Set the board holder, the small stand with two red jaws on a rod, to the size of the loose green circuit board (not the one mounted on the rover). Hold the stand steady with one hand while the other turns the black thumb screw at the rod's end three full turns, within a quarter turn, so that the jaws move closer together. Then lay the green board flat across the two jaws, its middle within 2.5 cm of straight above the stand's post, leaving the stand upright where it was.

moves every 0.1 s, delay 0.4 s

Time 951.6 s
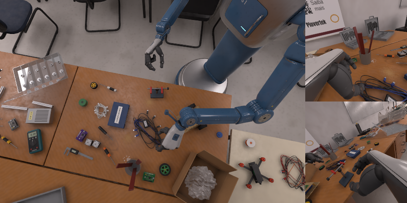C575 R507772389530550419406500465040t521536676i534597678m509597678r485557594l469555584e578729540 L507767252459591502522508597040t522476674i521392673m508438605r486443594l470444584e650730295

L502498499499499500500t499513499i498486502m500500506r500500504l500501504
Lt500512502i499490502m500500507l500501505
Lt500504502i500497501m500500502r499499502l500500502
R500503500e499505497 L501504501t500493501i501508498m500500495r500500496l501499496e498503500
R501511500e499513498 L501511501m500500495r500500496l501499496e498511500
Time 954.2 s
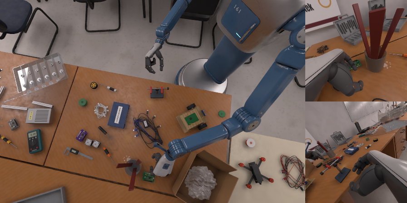C575 R508785389530550419406500465040t521536676i534597678m509597678r485557594l469555584e579742540 L499784216466593509522498598027t523467675i522401671m509436589r486439580l468440572e628727285

Lt500499500i500501500
L501498500
hold
hold
hold
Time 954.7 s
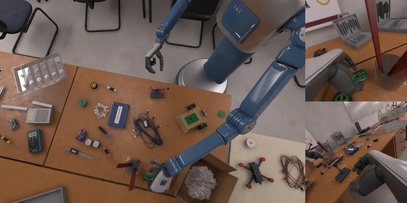C575 R508785389530550419406500465040t521536676i534597678m509597678r485557594l469555584e579741540 L496787198465593509521498598029t522468675i522400672m509436589r486439579l468440572e618719282

Lr500499500
L499499501l500500501
L499499501
hold
hold
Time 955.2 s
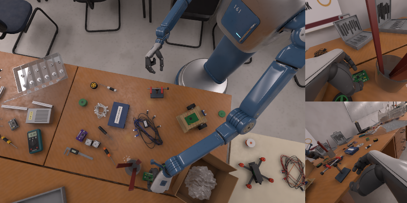C575 R508785389530550419406500465040t521536676i534597678m509597678r485557594l469555584e579741540 L496787198465593508521500598027t523467675i522401671m509436589r486439579l468440572e619720283

hold
L497509497
L493519493l501500500
L494521493
L497516496499499500500
L501513498
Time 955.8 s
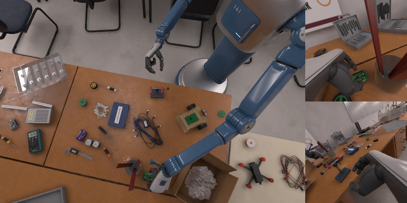C575 R508785389530550419406500465040t521536676i534597678m509597678r485557594l469555584e579741540 L495787198465593508521500598027t523467675i522401671m509436589r486438579l468440573e616719283

L502510500t499512500i499491498m500502516r501505514l501504512
L503508501t498509495i499493494
L501510501t497506489i499496492
L500508501t499503498i501502491r499500504l501500503
L500507501t498509506i502504491m500500501l501500501
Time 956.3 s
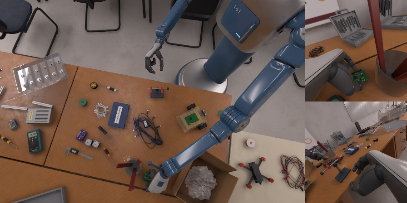C575 R508785389530550419406500465040t521536676i534597678m509597678r485557594l469555584e579741540 L492797195465593508521499598027t524467675i522401671m509436589r486438580l468440573e608715285

L501505501i502504494
L501510503t501502503i500501501
Lt500487488i500506502m500500497r500499497l500500497
R499500499 L500513505t500478485i501513499m500501495r500500496l501500496
Lt501472485i503518494r500500496
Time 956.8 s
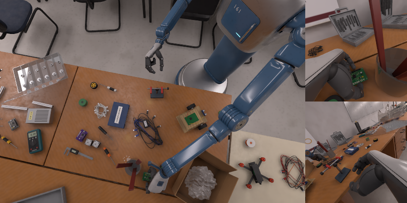C575 R508784389530550419406500465040t521536676i534597678m509597678r485557594l469555584e578741540 L492798194465593508521499598035t522475672i523398658m509438605r486443594l470444585e605712285

R501498500 Lt500482493i502513497m500500495r500500496l501499496
L503506502t501486488i503514492m500500495r500500496
Lt501485486r500499496l501499497
L502505502t500483487m500500496r500499496l500499497
R500499500
